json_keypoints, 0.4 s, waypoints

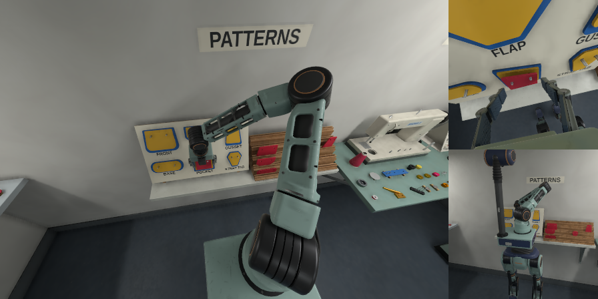R 476 145 148, 33 0 -95, -1 -100 0, 90. Base. Head -10 48. Camera -3 121 773, 66 -12 -74, -18 -98 0
{"arm": {"points": [437.1, 144.9, 261.6, 476.7, 199.9, 148.3, 475.8, 89.8, 148.0]}, "base": [0.0, 0.0, 0.000], "head": [-0.176, 0.837]}

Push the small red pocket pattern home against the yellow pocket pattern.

{"arm": {"points": [436.0, 145.0, 262.4, 475.2, 186.8, 149.0, 475.1, 103.6, 148.8]}, "base": [0.1, -0.2, 0.001], "head": [-0.171, 0.838]}
